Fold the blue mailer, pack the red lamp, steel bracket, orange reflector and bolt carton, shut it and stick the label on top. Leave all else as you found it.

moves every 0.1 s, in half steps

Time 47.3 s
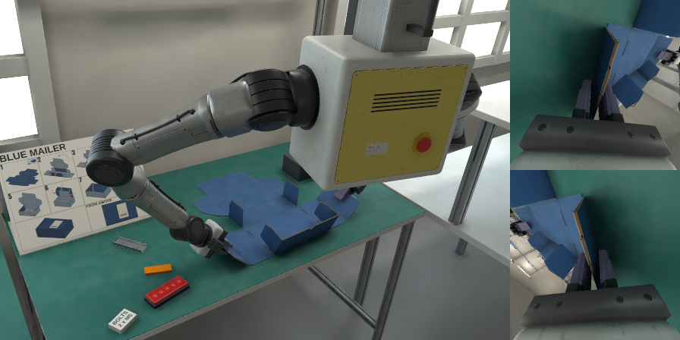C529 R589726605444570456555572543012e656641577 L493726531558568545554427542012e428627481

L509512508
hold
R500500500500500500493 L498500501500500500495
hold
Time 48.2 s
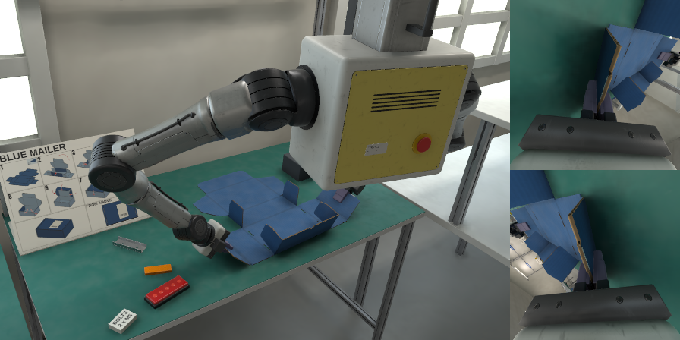C529 R589726605446573458557569545002e656641577 L494726531556571544556429543002e429629479

R496486495509500489500 L511484503489502512500e517532418
R494486494509500489500 L504484501490500514500e517524438
R491484499509500489500 L505484503490500514500e514518462
R491480497512500484500 L509480508486500517500
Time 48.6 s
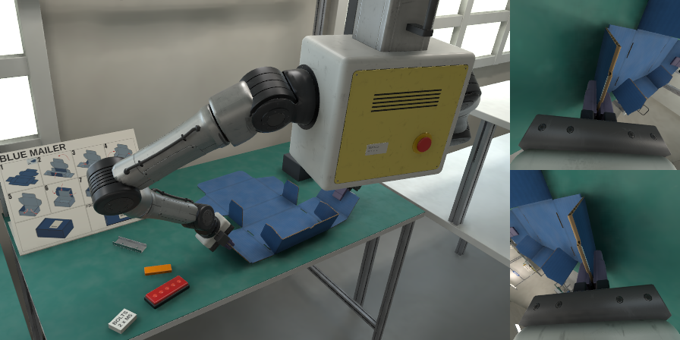C529 R588723604453580463564560549002e659637579 L494722532548580537563440549002e432635464

R486468490519500473500e513454528 L516468512479502527500
R481456485525500467500e505444536 L524456518473502535500
R471450480527498465500 L531450526471500536500
R462450472527498465500 L538450530473500535500
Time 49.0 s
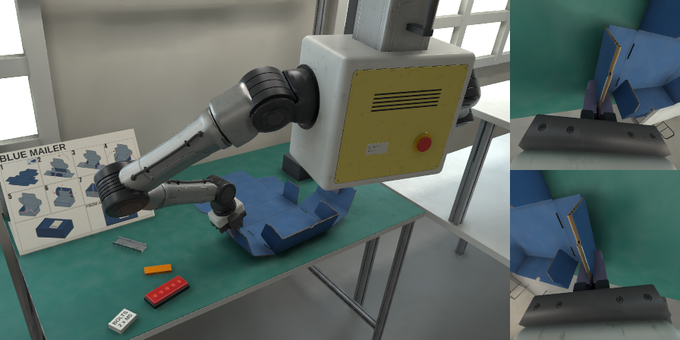C529 R584714601476595481575530558002e660626585 L499714535524595518575470559002e435639468

R455452463529500464500 L544450535473502535500
R448454459527500465500 L552452541473502535500
R440460454525500465500 L561458548473500533500
R432468448525500465500 L569468554475500533500
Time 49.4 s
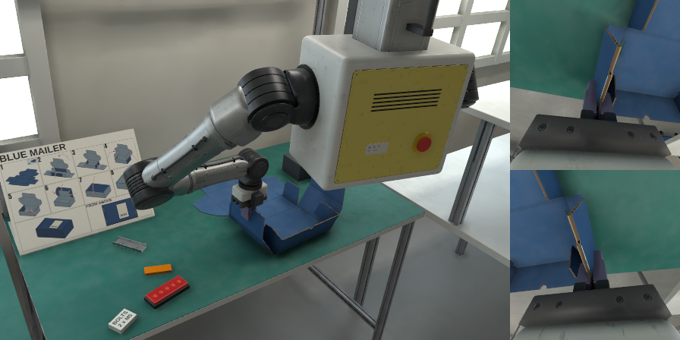C529 R574704593503600503579495561002e649624592 L509703543496600497579505561002e445648490

R426480443525500465500 L574480557475500533500
R437492452520500471500 L565492549478500525500e587520607
R463498474510500484500 L538500528488500514500e547502565
R502504499498500501500 L499506498501500498500e491490505
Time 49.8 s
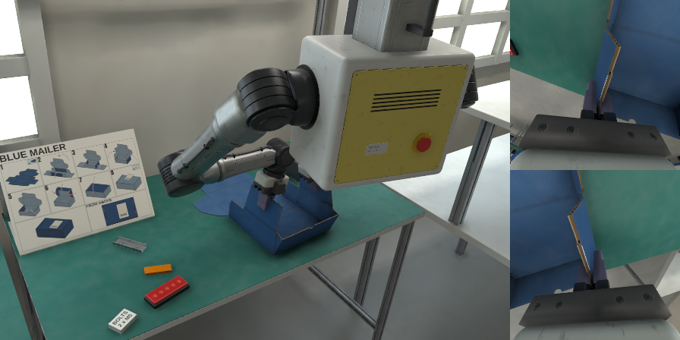C529 R564702586519597516576475560002e629628594 L519701551480597484576526559002e462652511

R540510529483500520500 L460512466516500478500e435482436
R565520549473500533510 L434522447525500467510
R573534555469500537508e617478479 L426538441528500462508
R559538543472502532518e583486479 L439540452525500465518
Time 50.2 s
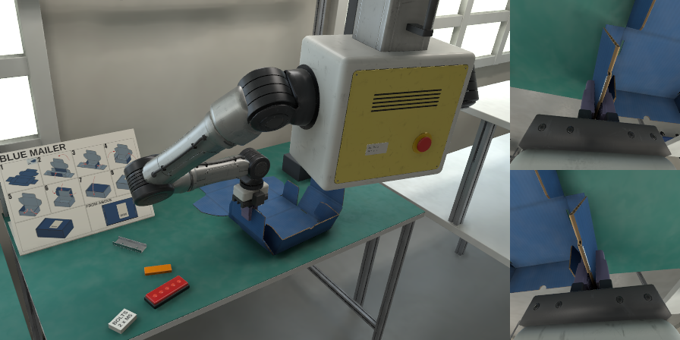C529 R577706595498600498579503562012e649624592 L506706541502600501579498561011e445647492

R533522525484502522500 L465524473516500478500
R515508514493500511518 L484508490509500489520
R509504508495500506500 L494506495506500492500
R507504504497502505500 L494506494
